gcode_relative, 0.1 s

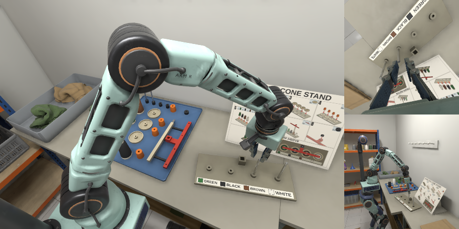R 351 -442 158, 15 -8 -99, 44 90 0, 22. Base. Camera -94 -318 757, 67 29 -68, 29 -95 -11

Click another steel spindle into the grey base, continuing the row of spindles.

G91 G1 X10.4 Y17.3 Z4.2 A-0.1 B-0.1 C0.2 S21.6
